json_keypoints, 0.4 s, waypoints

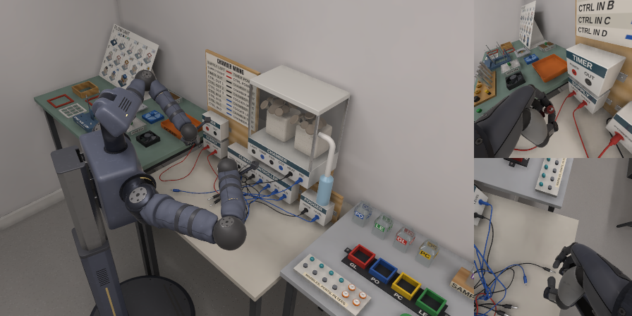R 414 -200 1030, 18 60 -78, 0 -79 -61, 9, tips 18 30 106, 18 64 108, 7 43 74, -10 40 66, -22 39 60. L 484 296 966, 41 2 -91, 6 -100 0, 0, tips 17 -44 105, 19 -52 107, 7 -45 63, -11 -43 56, -22 -42 51. Base. Camera -142 -1209 2133, 39 69 -61, 88 -48 1
{"right": {"points": [392.9, -272.5, 1123.4, 414.1, -188.8, 1038.8, 414.1, -211.7, 1021.1], "thumb": [17.6, 29.8, 106.2], "index": [17.5, 64.2, 108.1], "middle": [6.7, 43.2, 73.6], "ring": [-10.2, 40.0, 66.0], "little": [-21.6, 38.6, 59.6]}, "left": {"points": [434.3, 292.9, 1075.2, 484.5, 285.7, 966.0, 483.4, 305.7, 966.0], "thumb": [16.7, -43.5, 105.3], "index": [19.3, -51.8, 107.4], "middle": [6.9, -44.7, 62.8], "ring": [-10.6, -43.2, 56.0], "little": [-22.5, -42.4, 50.9]}, "base": [0.0, 0.0, 0.000]}

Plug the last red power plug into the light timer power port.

{"right": {"points": [393.0, -273.1, 1123.3, 414.2, -189.2, 1038.9, 414.2, -212.3, 1021.0], "thumb": [17.4, 30.3, 106.3], "index": [17.2, 64.1, 108.1], "middle": [6.6, 43.3, 73.8], "ring": [-10.3, 39.9, 66.0], "little": [-21.1, 39.1, 59.2]}, "left": {"points": [416.1, 252.6, 1024.0, 466.3, 240.2, 915.2, 467.2, 260.2, 915.2], "thumb": [21.6, -65.2, 89.1], "index": [24.3, -29.8, 89.5], "ring": [-10.8, -43.3, 56.0], "little": [-21.5, -41.4, 50.9]}, "base": [0.1, 0.0, 0.000]}
